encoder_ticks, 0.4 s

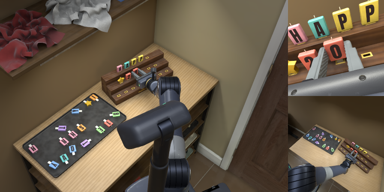R joints 23 77 58 129 47 34, 798 -172 110, 97 21 -15, 21 -98 0, 31. Torso joints 536. Base. Camera -463 421 1461, 59 -31 -74, -42 -91 4
2307,2923,2706,3516,2582,2433,31,536,0,0,2048

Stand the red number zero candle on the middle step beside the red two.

2307,2937,2698,3520,2586,2428,46,536,0,0,2048
